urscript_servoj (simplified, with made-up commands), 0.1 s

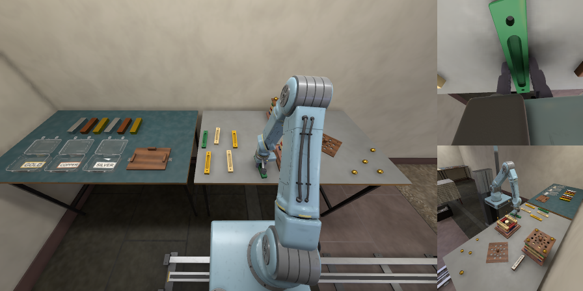R joints 7 43 2 122 -9 18 -14, 481 -42 17, -1 0 -100, 13 -99 0, 27. Torso joints 508. Base. Camera 18 184 713, 66 0 -75, 0 -100 0
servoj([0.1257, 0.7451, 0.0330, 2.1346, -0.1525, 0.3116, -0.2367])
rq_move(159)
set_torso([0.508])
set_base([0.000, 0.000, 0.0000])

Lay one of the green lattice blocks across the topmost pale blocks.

servoj([0.1267, 0.7322, 0.0343, 2.1370, -0.1550, 0.3233, -0.2401])
rq_move(194)
set_base([0.000, 0.000, -0.0001])
